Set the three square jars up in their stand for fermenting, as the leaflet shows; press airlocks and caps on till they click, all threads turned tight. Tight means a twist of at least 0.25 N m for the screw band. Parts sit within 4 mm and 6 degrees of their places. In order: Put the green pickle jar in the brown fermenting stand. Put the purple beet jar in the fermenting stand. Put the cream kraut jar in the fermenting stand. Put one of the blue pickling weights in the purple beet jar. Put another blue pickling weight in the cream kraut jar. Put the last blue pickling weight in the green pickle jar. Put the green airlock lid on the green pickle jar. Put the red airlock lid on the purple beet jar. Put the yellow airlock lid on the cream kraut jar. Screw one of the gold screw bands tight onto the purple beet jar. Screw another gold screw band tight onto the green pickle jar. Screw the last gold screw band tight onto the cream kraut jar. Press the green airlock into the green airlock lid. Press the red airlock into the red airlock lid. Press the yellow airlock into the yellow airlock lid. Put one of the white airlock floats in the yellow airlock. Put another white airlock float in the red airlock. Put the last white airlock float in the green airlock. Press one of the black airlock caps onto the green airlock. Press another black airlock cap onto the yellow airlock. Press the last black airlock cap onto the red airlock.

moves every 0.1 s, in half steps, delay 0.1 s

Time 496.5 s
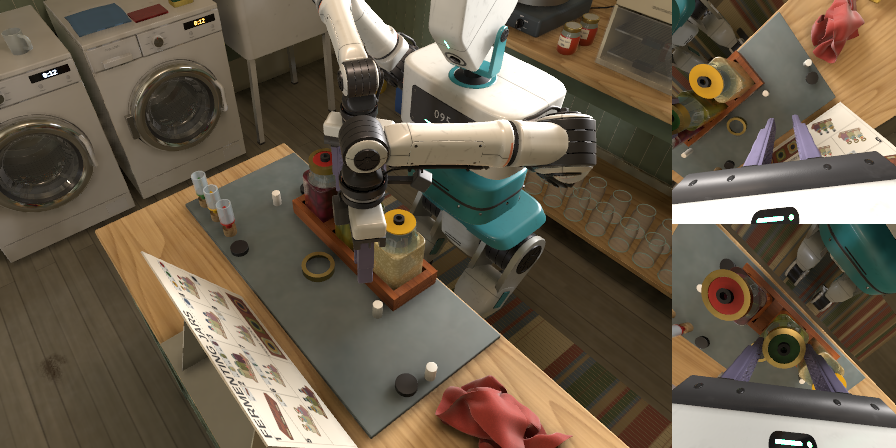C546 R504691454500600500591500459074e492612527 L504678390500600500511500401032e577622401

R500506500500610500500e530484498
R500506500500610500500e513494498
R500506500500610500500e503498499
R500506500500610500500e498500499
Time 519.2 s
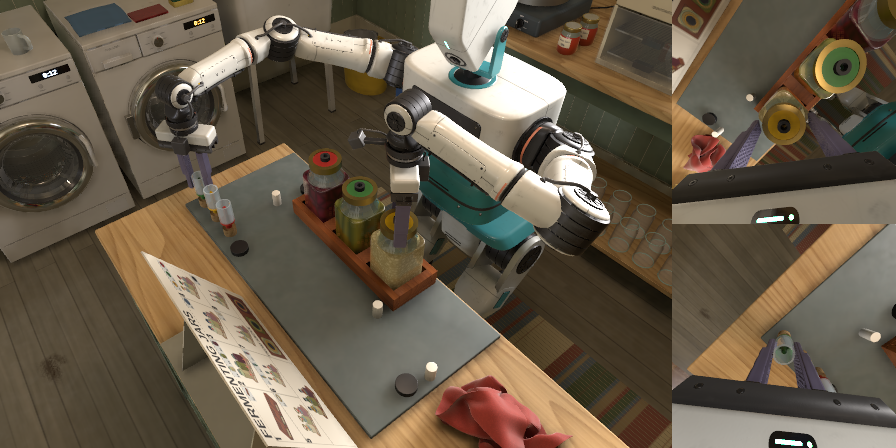C546 R407719494500600500597500476033e460651547 L523692429500600500505500600088e581645385

R510418495500496500500 L504426478500496500500e520450516
R527398491502490501500 L512434445500490500500e538462507
R550398480502480501500 L520472411500486500500e552488491
R576412468501468498500 L522520393500482500500e558520475
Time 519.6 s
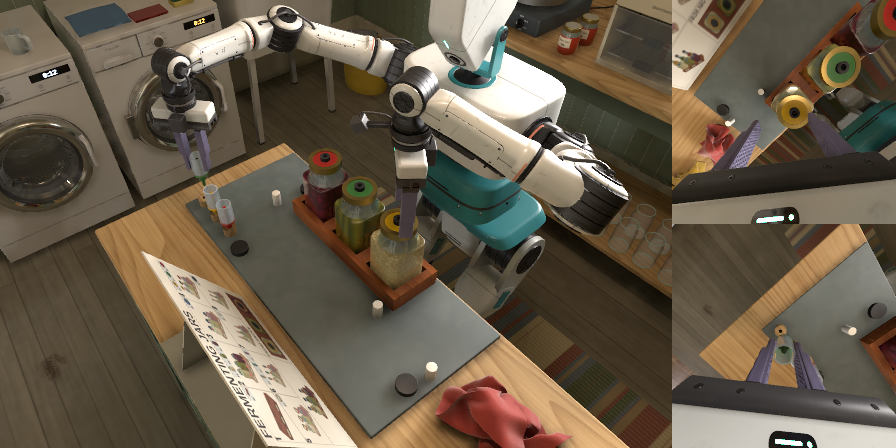C546 R411700492499600500598501482033e463644546 L525678420500600500500500600088e585637387

R594432460501460498500 L522554387500482500460e557542468
R606452456501454498500 L522566387498482499460e553548471
R612464456501452498500 L522570389498482499460e549544477
R613468454501452498500 L521572391498482499500
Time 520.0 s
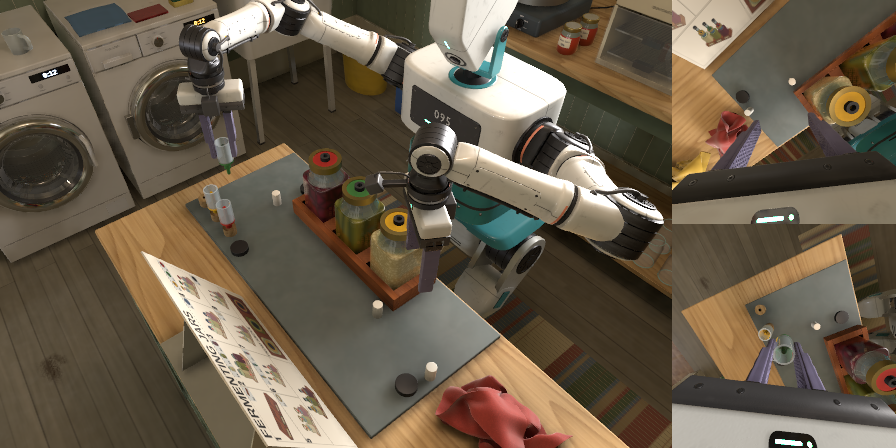C546 R435686482499600500598501518033e468634549 L530691393500600501485499599069e601647380

R613468454501452498500 L521578397497482501476
R615468453499452497500 L517590406497484501500
R615468453499452497500 L514594426497488501500
R613468452501452498500e524472464 L508592454498492499500
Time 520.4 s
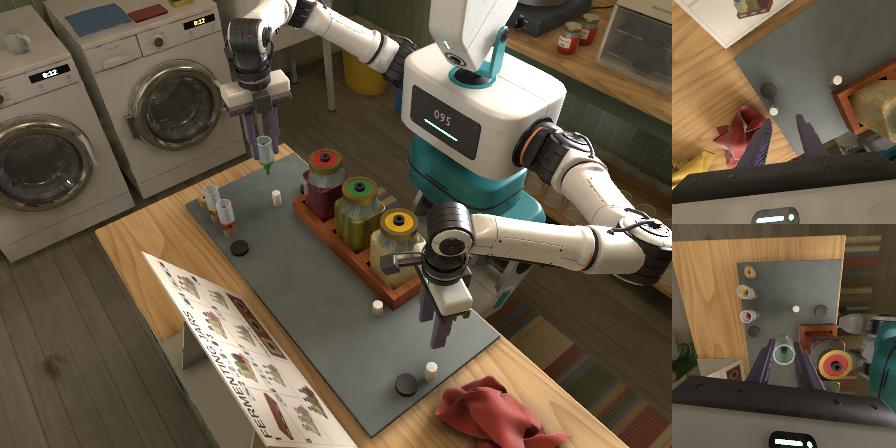C546 R457679473499600500588501548033e470630546 L534708374500600501474500597045e607654377

R613470452501452498500e528470457 L504570478
R613468454501452498500 L501532492
R613468454501452498500 L498506499499500502500
R613468454499452497500 L499498502
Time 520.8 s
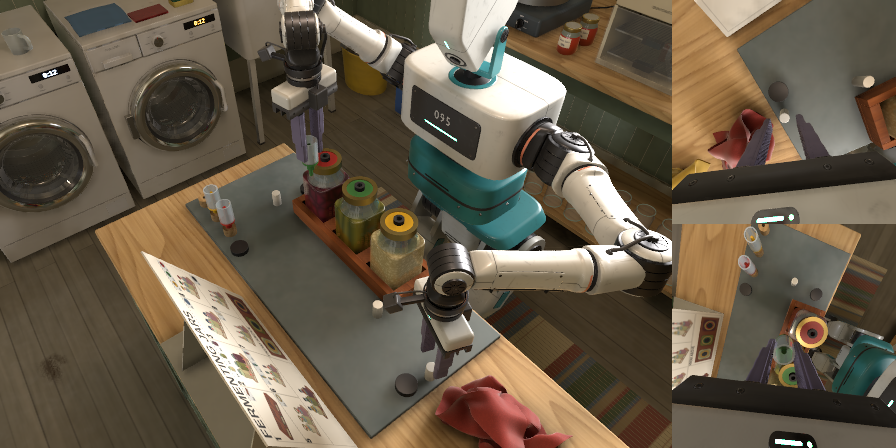C546 R482672463499600501564500577033e476624537 L535720369501600500472500596045e609660376

R603470457499458497500
R588474464498464499500
R560484477500474500500e528486470
R525494490
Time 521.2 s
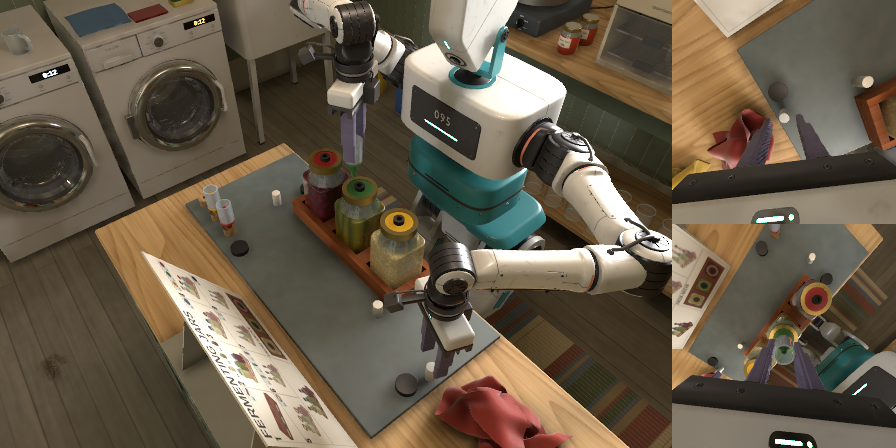C546 R505666454499600500536500593033e485619523 L535720370500600500472500596045e609660376

hold
hold
hold
hold
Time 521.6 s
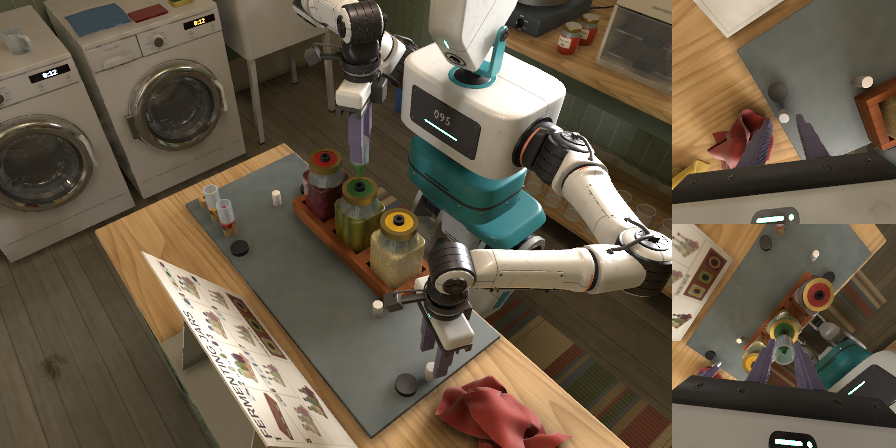C546 R505666454500600500536500593033e486619523 L535720370500600500472500596045e609660376

R499518502
R497536501
R497538501
R500532500
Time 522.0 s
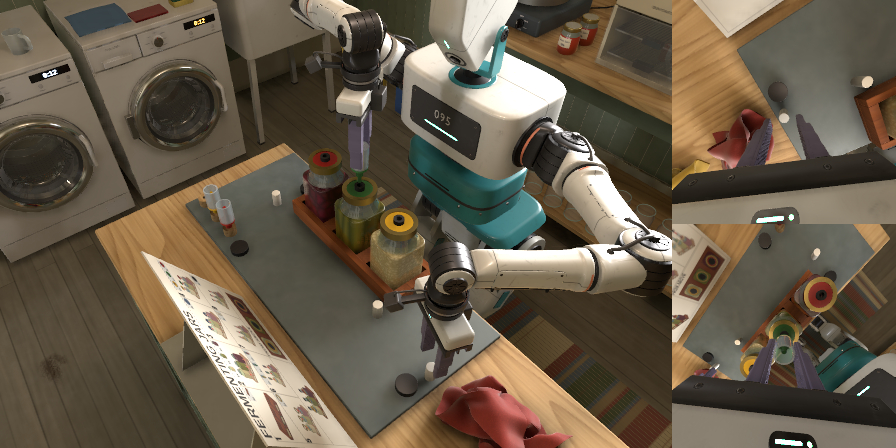C546 R505671454499600500536500593033e484620524 L535720370500600500472500596045e609660376

R500530500
R500530500
R500528500
R500524500
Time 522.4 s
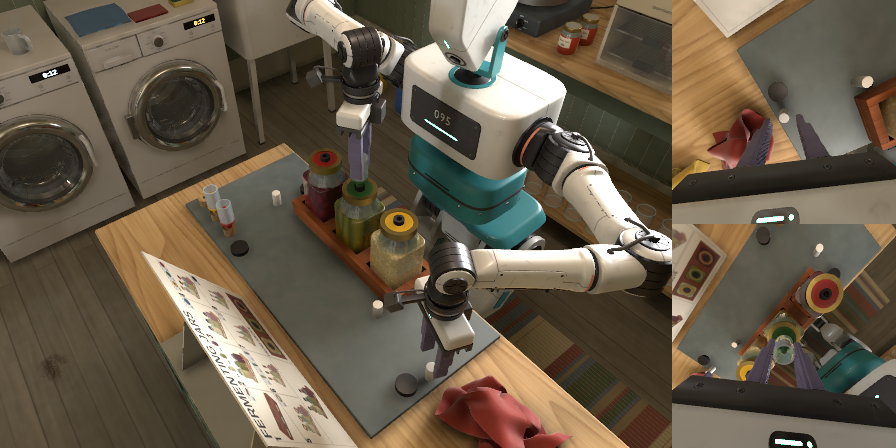C546 R505677454500600500536500593033e481623524 L535719370500600500472500596045e609660376

R500524500500500500500
R500522500
R500510500
R500496500
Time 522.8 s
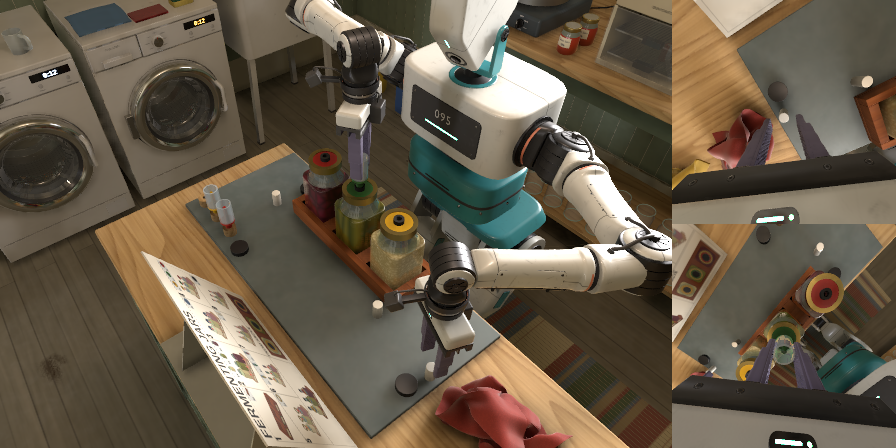C546 R505677454500600500536500593033e481623524 L535720370500600500472500596045e609660376

R500494500
hold
hold
hold
R500494500500500500515
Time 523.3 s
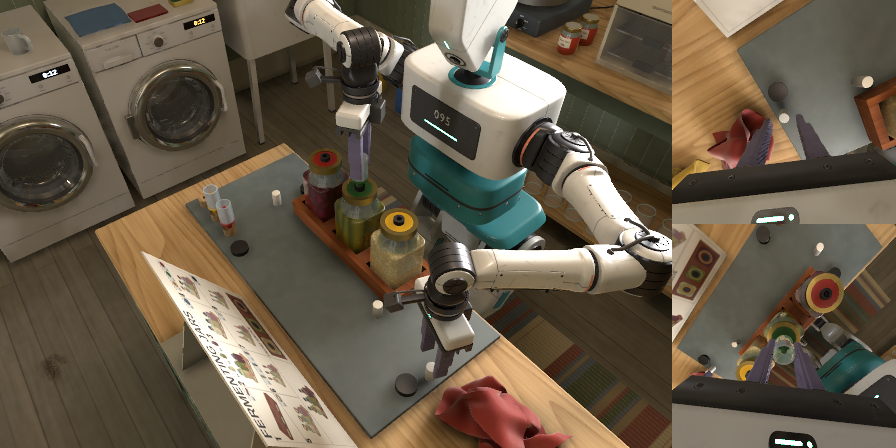C546 R505677454500600500536500593033e481623524 L535720370500600500472500596045e609660376

hold
hold
hold
hold
hold
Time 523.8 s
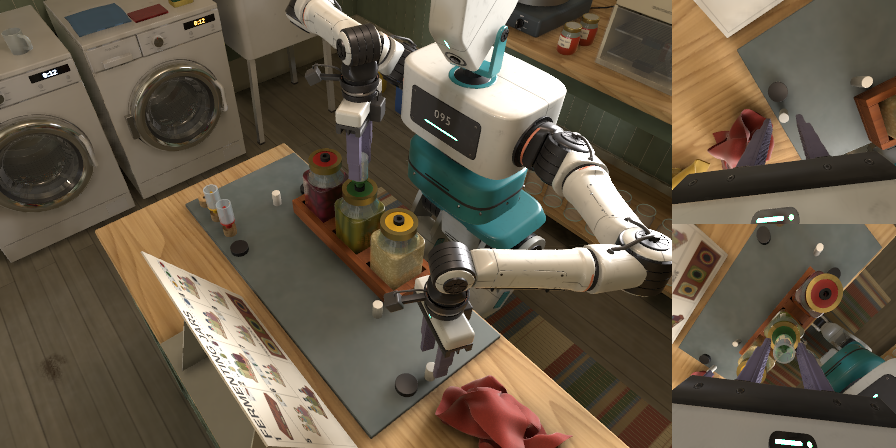C546 R505676454500600500536500593048e481623524 L535719370500600500472500596045e609660376

R500496500
R500466500e517484500
R497434501500500500511
R480426503500498500500
R457444508500494500500
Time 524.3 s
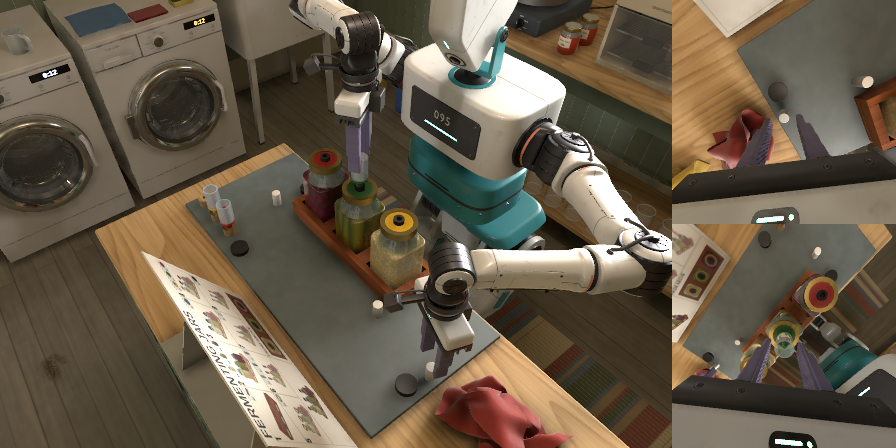C546 R504668454500600500536500593048e484620524 L535720370500600500472500596045e609660376

R422496514500492500500
R398544518500490500500
R384568519502488501500
R382572521501486503500e454544532
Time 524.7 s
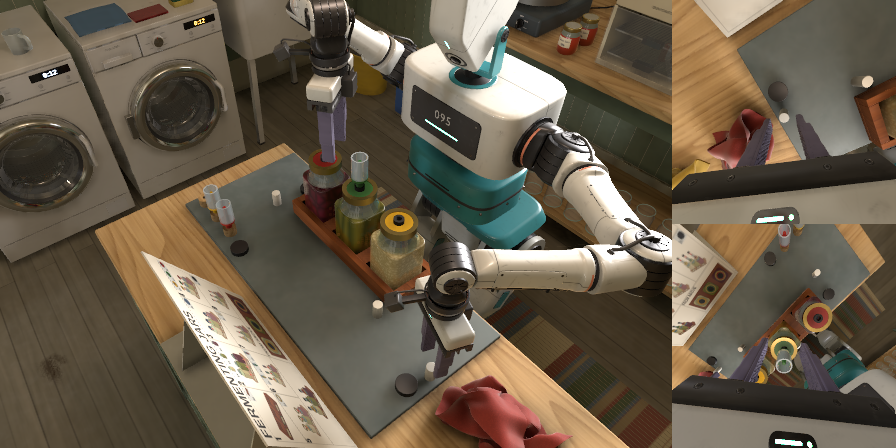C546 R489666457501600500530500595059e479623527 L535720370500600500472500596045e609660376

R384572521499486502500e459544532
R384572519499488502500e463546525 L500500500
R384572519499488502500e468544518
R384572519499488502500
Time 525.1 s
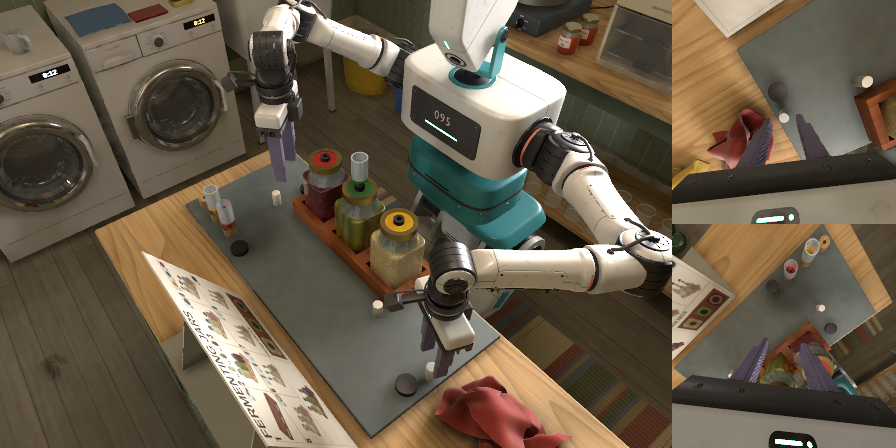C546 R463682461500600500520500598059e470634534 L535720370500600500472500596045e609660376

R384570521499488502500
R386570520499488502500
R398564518501488503500
R414552513501490503500
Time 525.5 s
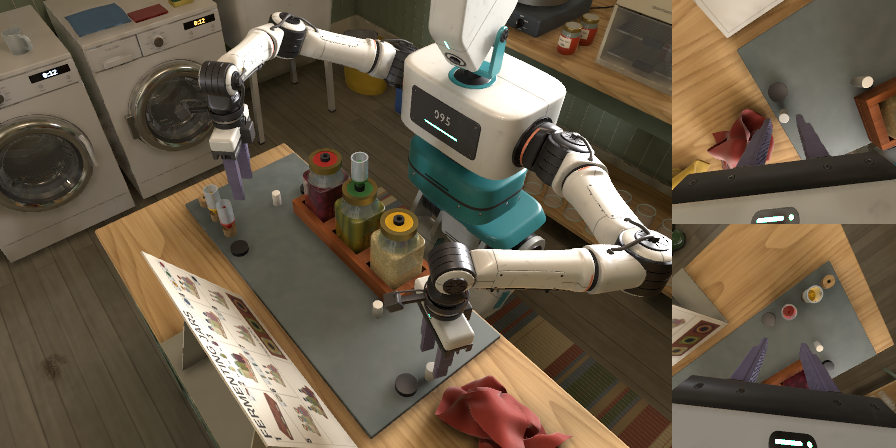C546 R435700467501600500510500600059e464646534 L535720370500600500472500596045e609660376

R451528506
R485508501
R499498497499500502500
hold
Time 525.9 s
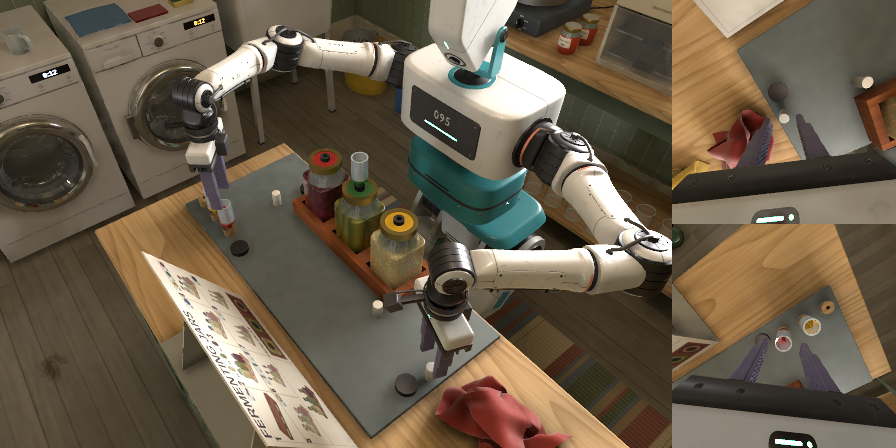C546 R426705468500600500506500600059e463649532 L535720370500600500472500596045e609660376

R501498498
hold
hold
R503520499
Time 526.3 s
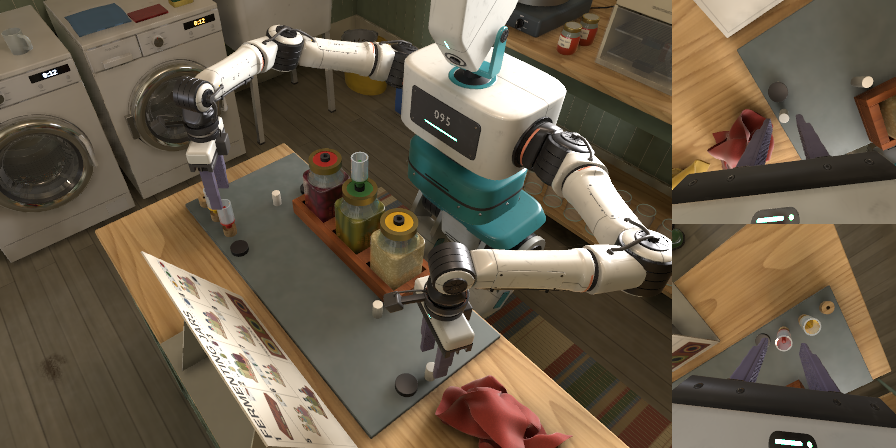C546 R426705468500600500506500600059e463649532 L535720370500600500472500596045e609660376

R503540499
R502546501
R500542500
R502542501
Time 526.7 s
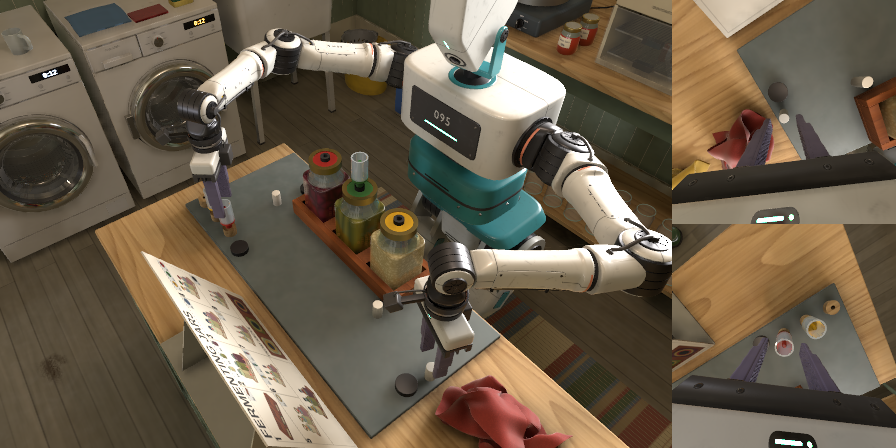C546 R426714468500600500506500600059e462653534 L535720370500600500472500596045e609660376

R500538500500500500460
R500524500500500500460
R500506500500500500460
hold
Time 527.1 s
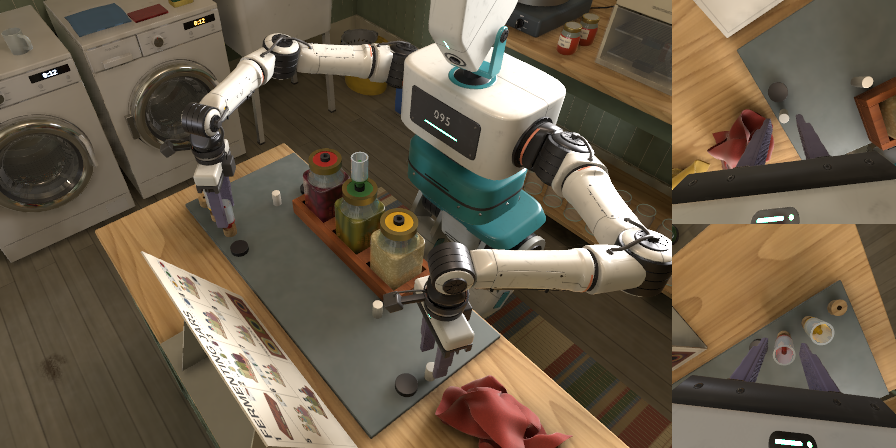C546 R426719468500600500507500600059e461655534 L535720370500600500472500596045e609660376

R500498500500500500460
R500500500500500500466
R500494500
R502468501
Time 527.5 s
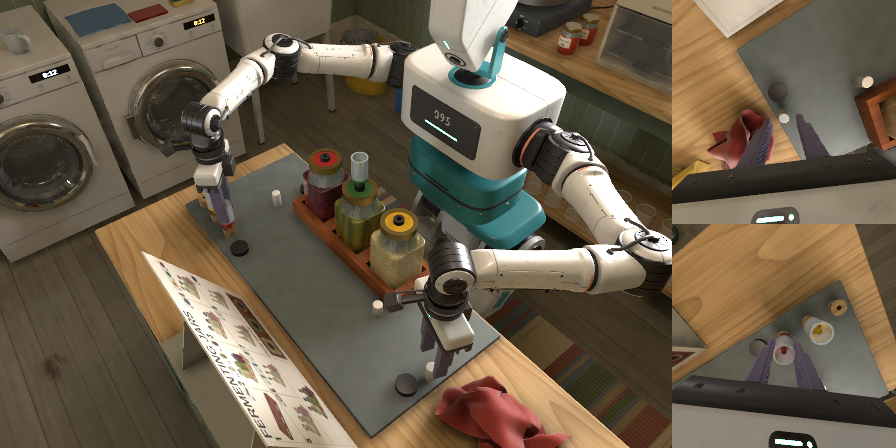C546 R426719468500600500506500600033e461655534 L535720370500600500472500596045e609660376

R508436501
R537416505500498500500
R568412512500496500500e511448534
R587412517500496500500
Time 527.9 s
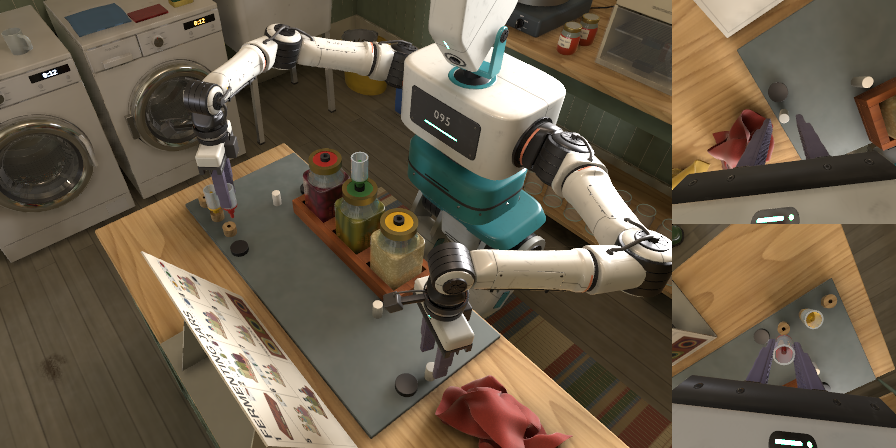C546 R432705468499600500505500600033e462650536 L535720370500600500472500596045e609660376

R595416520501496498500
R598420519501496498500
R599422519501496496500
R599422519501494496500e524456517
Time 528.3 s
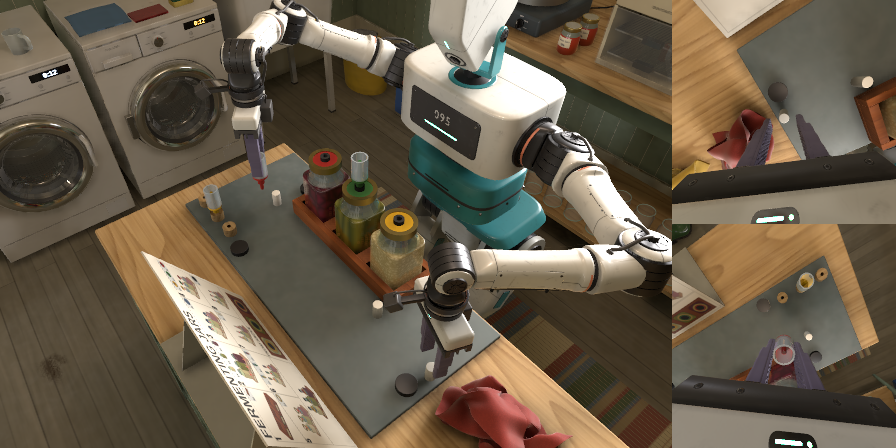C546 R453686473499600499502501600033e465639544 L535720370500600500472500596045e609660376

R599422519501494498500e534440517
R602424518501496498500e538440514
R600430518501496498500e541442511
R586456516501496498500e538454514
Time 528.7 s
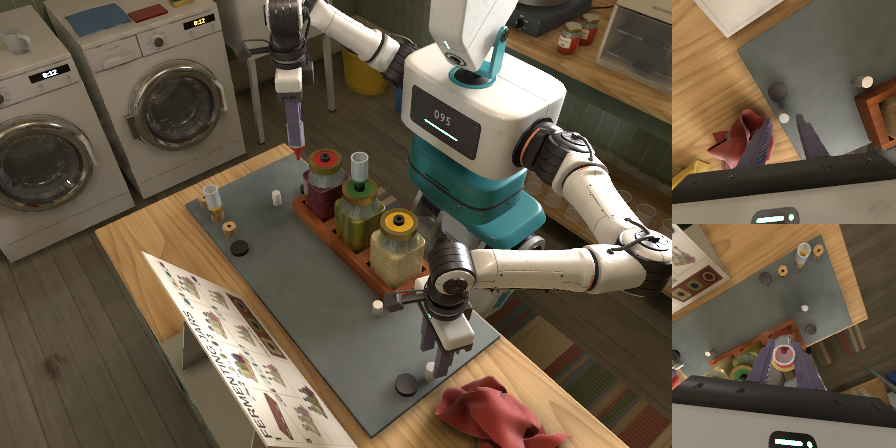C546 R474669477499600499499501600033e472627548 L535720370500600500472500596045e609660376

R568484512e524472511
R538500507501498498500e509490505
R512502502
hold
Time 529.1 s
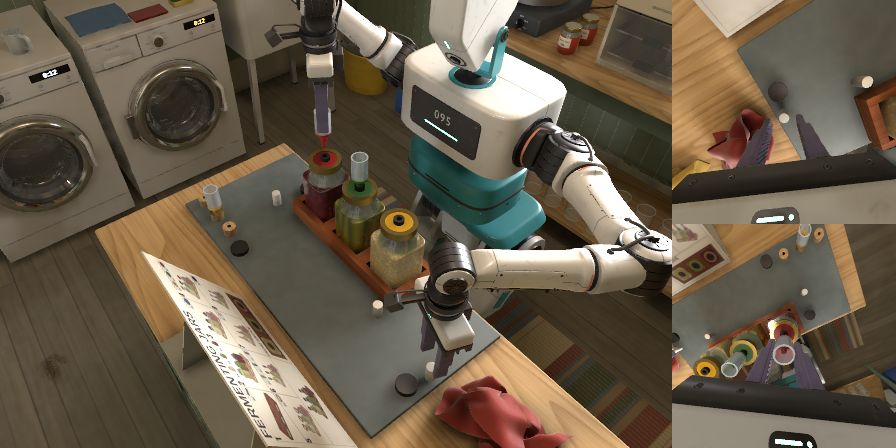C546 R486666479499600500496500600033e477620550 L535720370500600500472500596045e609660376

R500500500501500498500
R500502500
R501518498
R501534498
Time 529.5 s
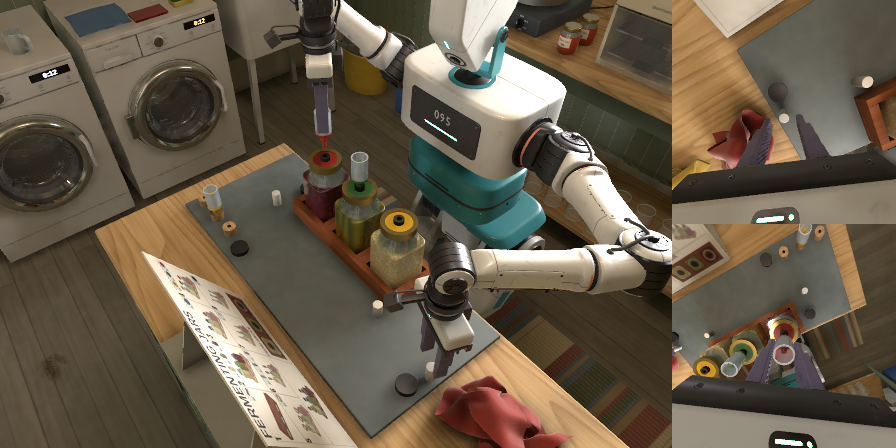C546 R486667479500600500496500600033e477621550 L535720370500600500472500596045e609660376

R500538500
R500532500
R499530502
R500530500
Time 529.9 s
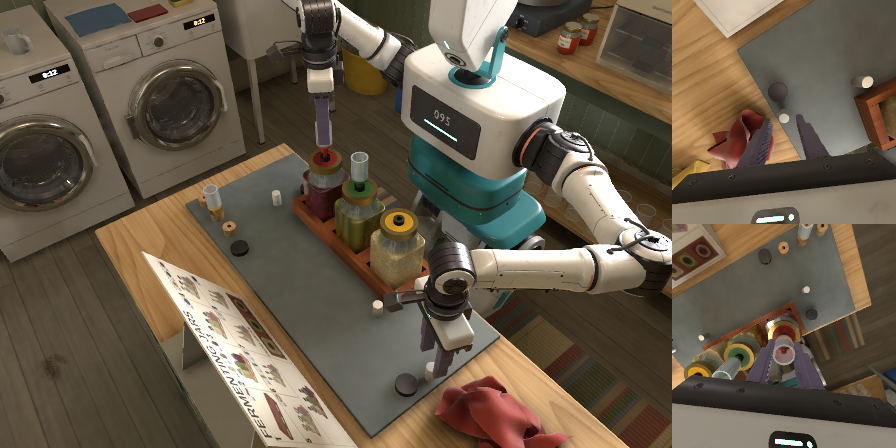C546 R486674479500600500496500600033e475623551 L535720370500600500472500596045e609660376

R500526500
R500524500e499502504
hold
hold
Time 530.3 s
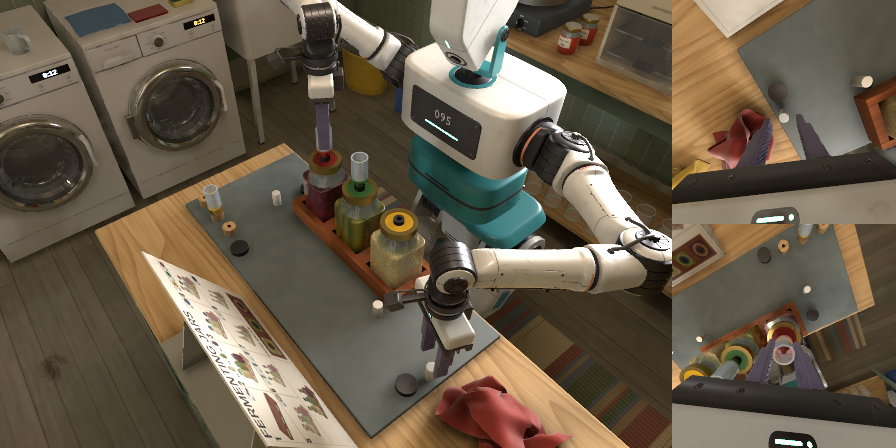C546 R486677479500600500497500600033e474624552 L535719370500600500472500596045e609660376

R501508498
R500496500
R500494500
hold
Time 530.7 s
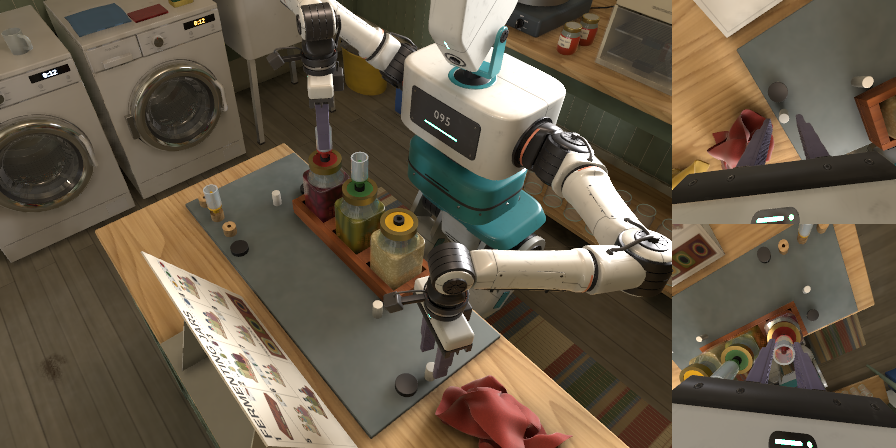C546 R486677479500600500497500600033e474624552 L535720370500600500472500596045e609660376

hold
hold
R501494498500500500515
hold
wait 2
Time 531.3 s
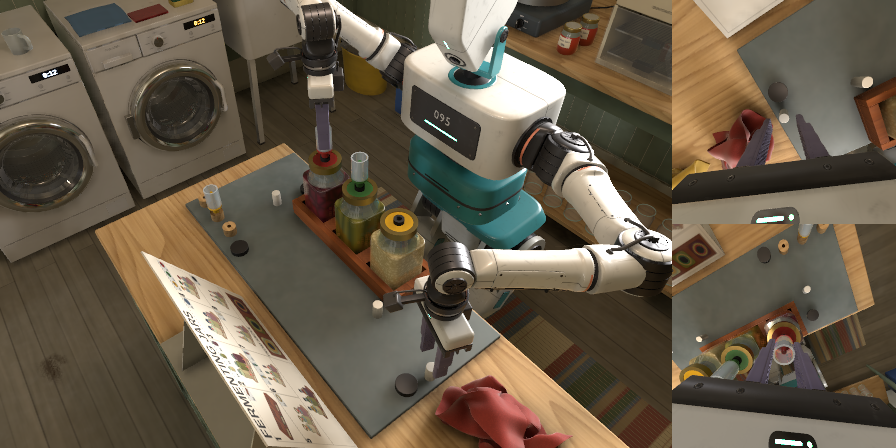C546 R486676479500600500497500600042e474624552 L535720370500600500472500596045e609660376

R499496502
R499470502
R496444501500498500511
R478440501499494502500
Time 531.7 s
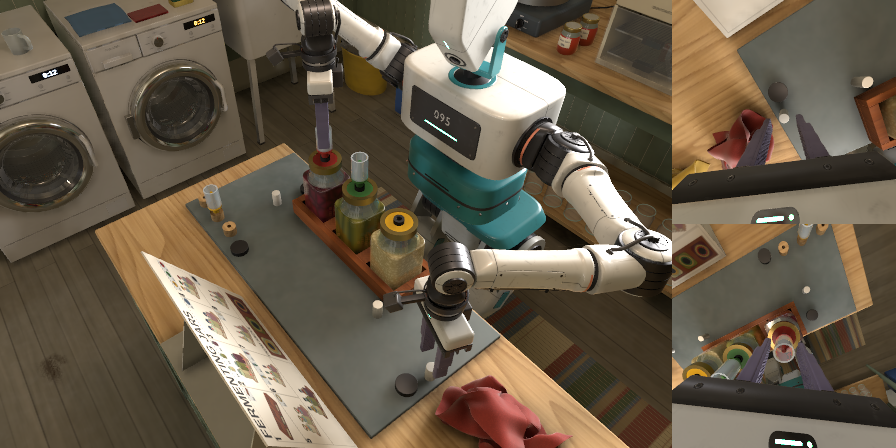C546 R486671479500600500496500600058e476622551 L535720370500600500472500596045e609660376

R455454501501490503500
R425494502501482504500e492510499
R401538502499476508500e477528511
R392562503499474508500e467542515
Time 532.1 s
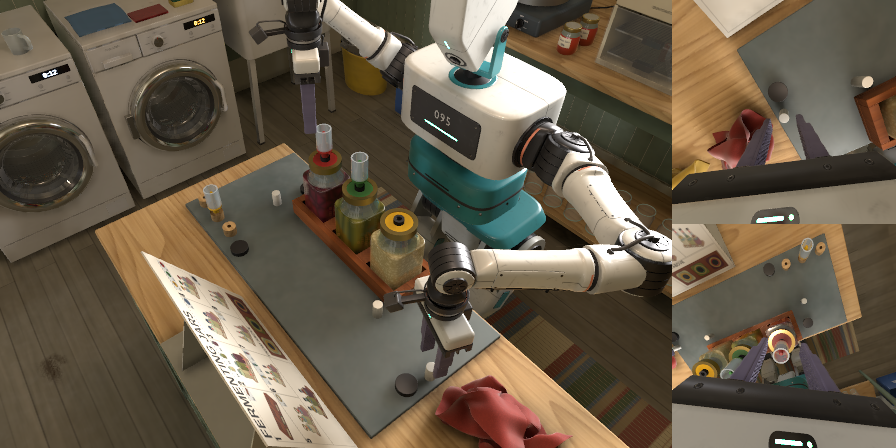C546 R477664479498600500488500599059e475623550 L535720370500600500472500596045e609660376

R395570502497474508500e467544514
R397572503497476509500
R397572503497476509500
R397570501497476508500
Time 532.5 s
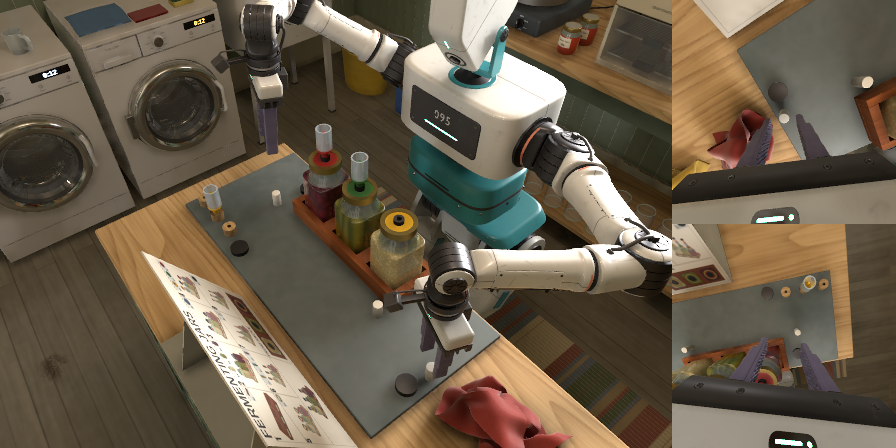C546 R453679480493600497469500595059e469632553 L535720370500600500472500596045e609660376

R397570501497476508500
R397570501497474509500
R399570501497476509500
R413562500495480507500
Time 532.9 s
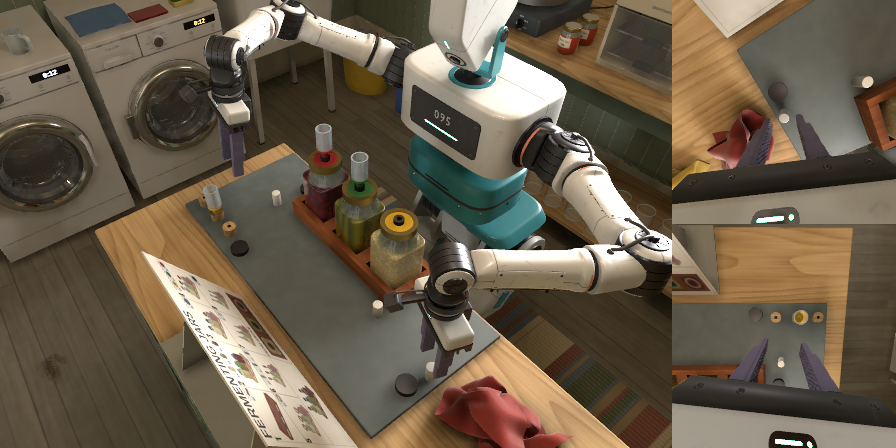C546 R431694480489599494451500587059e463642554 L535720370500600500472500596045e609660376

R430548500495482507500
R460526500
hold
R499500497499500502500
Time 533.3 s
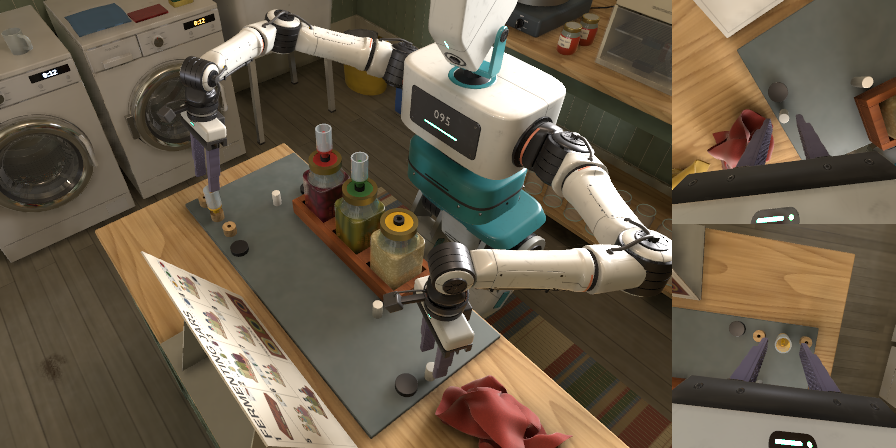C546 R416705481487599490441500581059e461649553 L535720370500600500472500596045e609660376

hold
hold
R503520499e501500504
R503538499
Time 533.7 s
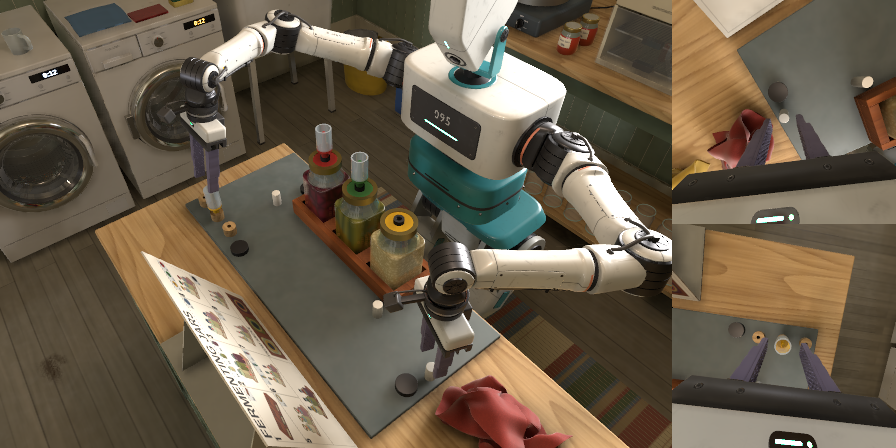C546 R416707480486598490441500581059e461649553 L535720370500600500472500596045e609660376

R502544501
R500544500
R500542500
R500538500500500500460
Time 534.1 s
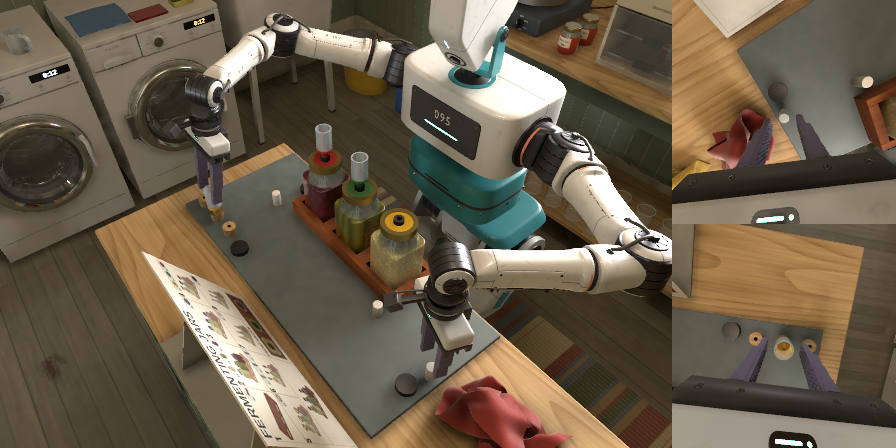C546 R416715480486599490441500581059e460652554 L535720370500600500472500596045e609660376

R500524500500500500460
R500508500500500500460
hold
R500498500500500500460
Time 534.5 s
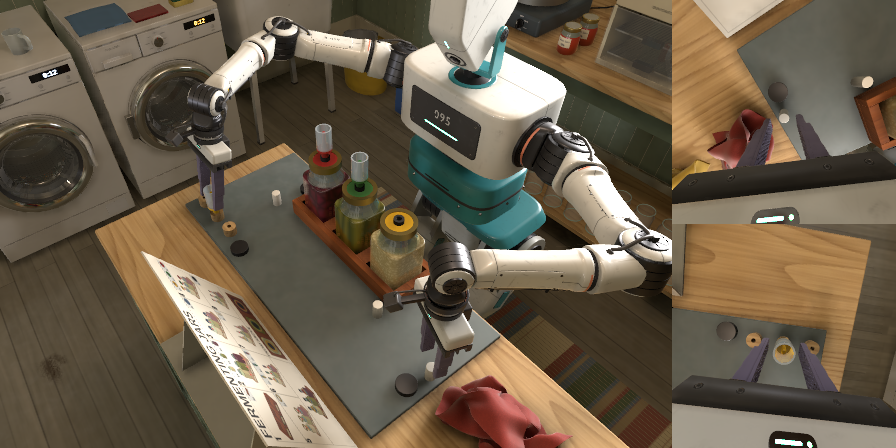C546 R416719480486599490441500581034e460654554 L535720370500600500472500596045e609660376

R500498500500500500466
R501494498
R503464499
R508432496
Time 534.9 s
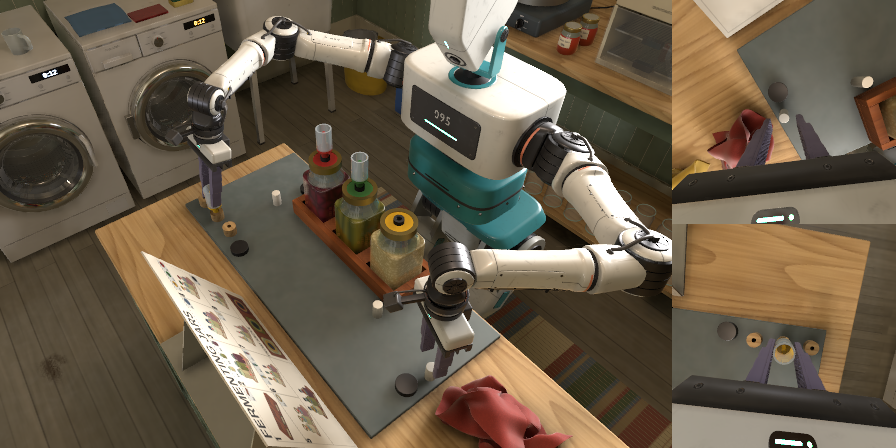C546 R416718480486599490441500581034e460654554 L535720370500600500472500596045e609660376

R534412483500496500500
R566410466500492500500
R591426455500490500500e517454483
R607444447501488498500
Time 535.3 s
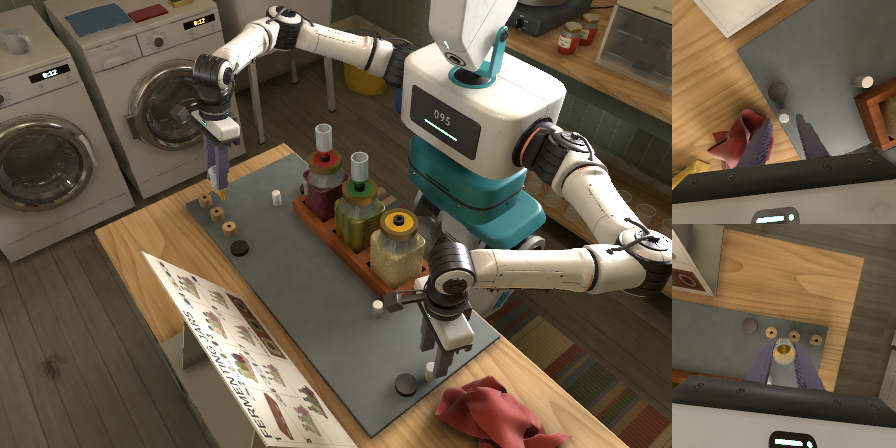C546 R426699475486598489438500578034e462647552 L535720370500600500472500596045e609660376

R614456446501488498500
R614462444501488498500
R614462444501488498500
R614462444501488498500e524462451
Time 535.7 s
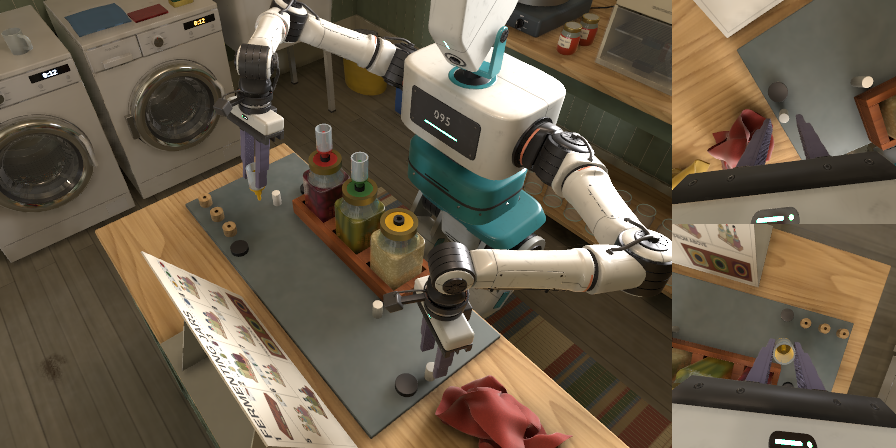C546 R451690463487598488431499572034e465638546 L535720370500600500472500596045e609660376

R614462444500486500500e529460449
R614462444498486499500e533466444
R614462444498488499500e539470440
R615462442499488497500e545470436
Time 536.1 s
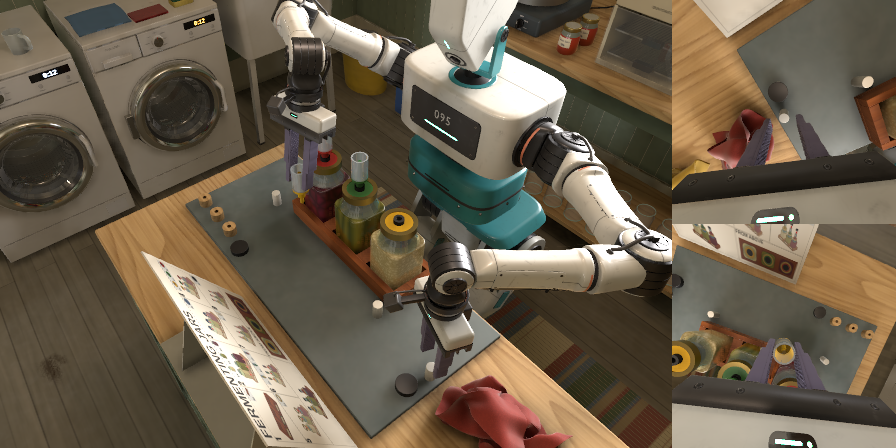C546 R476681451488598487424499565034e472630534 L535720370500600500472500596045e609660376

R615462442501488498500e551470431
R614462444500488500500e559472432
R614462444498486499500e565476434
R612462445498486499500
